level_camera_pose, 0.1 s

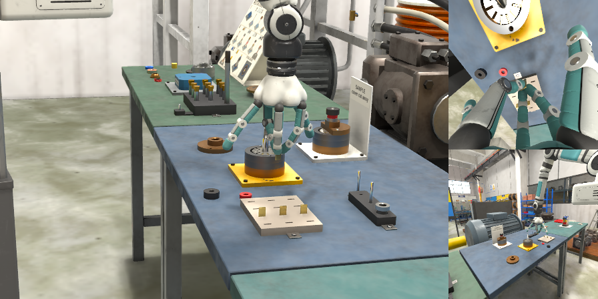R 119 431 1465, 0 100 0, 49 0 -87, 3, tips 0 -8 146, 102 -33 138, 6 7 147, -7 8 147, -102 -33 138. Base. Camera 542, 1 29 96, 100 -2 0
R530608616500600500549500413003t500500500i500500500m500500500r500500500l500500500 B500500500

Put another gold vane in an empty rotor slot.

R526606628500600500556500417000t500503499m496496498r504497497
